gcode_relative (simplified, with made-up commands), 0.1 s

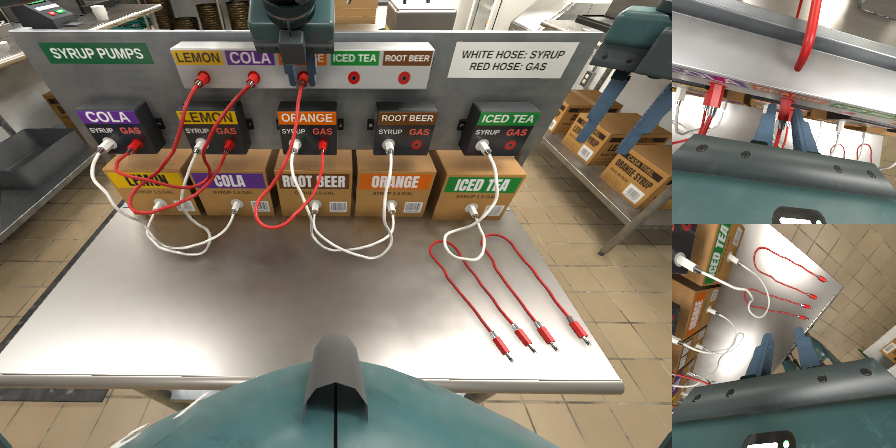R 421 -333 354, 0 -1 -100, -70 -71 1, 30. L 619 57 359, 54 0 -84, -1 -100 0, 22. Base. Head 0 46. Camera 110 0 520, 70 0 -72, 0 -100 0

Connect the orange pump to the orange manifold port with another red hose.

T2 G91 G1 X0.0 Y0.0 Z0.0 A0.0 B-0.2 C0.0 S30.4
